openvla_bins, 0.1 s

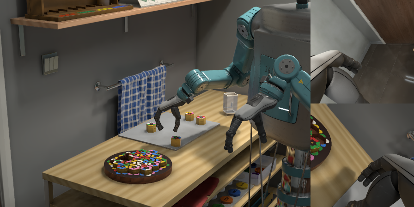R 49 94 2007, -1 95 30, -93 -12 34, 45, tips 15 17 124, 21 77 126, 4 76 125. L 245 106 1391, 0 96 29, 89 -13 44, 96, tips 15 12 123, 21 -106 124, 4 -106 125. Base. Camera 767, 0 -96 -29

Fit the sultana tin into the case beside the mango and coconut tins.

135 132 133 127 124 125 119 128 128 128 128 128 128 128 128 128 128 128 128 128 128 128 255 128 128 128 128 128 128 128 128 128 128 128 128
